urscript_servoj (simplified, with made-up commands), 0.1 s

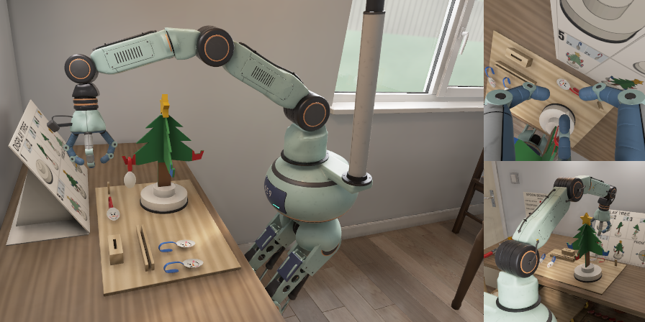R joints 6 46 54 14 74 85, 628 -14 950, -2 21 -98, -9 -97 -21, 49, tips 0 -32 133, 28 16 133, -28 16 133. Torso joints 249. Base. Camera 666 949 1372, -42 -82 -39, -90 42 9
servoj([0.1055, 0.8084, 0.9428, 0.2376, 1.2828, 1.4800])
rq_move(167)
set_thumb([0.000, -0.032, 0.133])
set_index([0.028, 0.016, 0.133])
set_middle([-0.028, 0.016, 0.133])
set_torso([0.249])
set_base([0.000, 0.000, 0.0000])

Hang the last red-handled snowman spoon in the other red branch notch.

servoj([0.0038, 0.7624, 1.0876, 0.0268, 1.1193, 1.8339])
rq_move(166)
set_thumb([0.000, -0.033, 0.134])
set_middle([-0.028, 0.017, 0.133])
set_base([0.000, 0.000, 0.0001])
